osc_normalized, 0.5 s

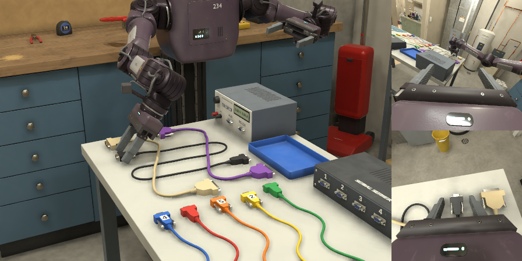R 675 -513 16, -5 -61 -79, -100 8 0, 61. L 471 101 204, 33 -94 -7, -91 -34 24, 110. Camera 1857 -855 564, -84 39 -38, 43 90 -3

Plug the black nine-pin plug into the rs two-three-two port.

[-0.003, 0.004, 0.001, -0.001, 0.004, -0.002, 0.62, 0.000, 0.000, 0.000, 0.000, 0.000, 0.000, -1.00]
